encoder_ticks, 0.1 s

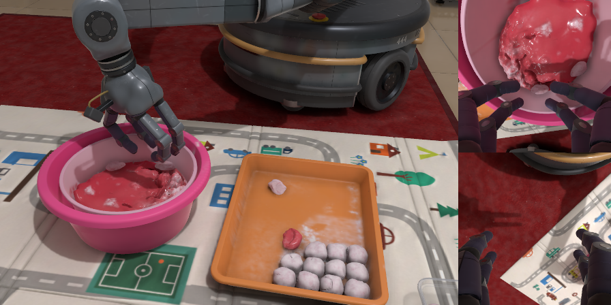R joints 27 39 -44 132 52 -115 -26, 477 -123 280, 0 0 -100, 0 100 0, 151, tips 22 -87 176, 22 87 176, -22 87 176, -22 -87 176. L joints 42 11 -30 57 27 -106 124, 693 248 123, -22 8 -97, 25 -96 -14, 47, tips 22 33 156, 22 -33 155, -22 -31 176, -22 31 176. Torso joints 19. Camera 995 891 593, -49 -66 -56, -80 59 1
2357,2488,1550,3545,2641,741,1756,151,22,-87,176,22,87,176,-22,87,176,-22,-87,176,2527,2169,1706,2702,2350,842,3460,47,22,33,156,22,-33,155,-22,-31,176,-22,31,176,19

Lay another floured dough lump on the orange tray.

2357,2488,1550,3545,2641,741,1756,151,22,-87,176,22,87,176,-22,87,176,-22,-87,176,2525,2155,1704,2658,2341,888,3480,47,22,34,156,22,-33,156,-22,-30,176,-22,31,176,19
